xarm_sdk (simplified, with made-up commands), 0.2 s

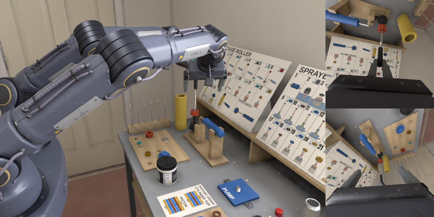R 676 9 1127, 20 54 -82, -94 35 0, 110. L 749 198 1110, 58 9 -81, -15 99 0, 14. Base. Camera 245 -736 1424, 32 86 -40, 93 -36 -3
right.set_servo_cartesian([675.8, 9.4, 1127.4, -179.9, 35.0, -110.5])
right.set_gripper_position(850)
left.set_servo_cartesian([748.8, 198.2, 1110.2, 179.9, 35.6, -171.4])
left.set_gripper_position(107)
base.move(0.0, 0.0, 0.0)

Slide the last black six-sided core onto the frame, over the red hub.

right.set_servo_cartesian([675.6, 9.4, 1127.5, -179.9, 35.0, -110.5])
left.set_servo_cartesian([747.6, 199.9, 1099.3, 179.6, 36.0, -171.5])
left.set_gripper_position(32)
base.move(0.1, 0.0, 0.0)
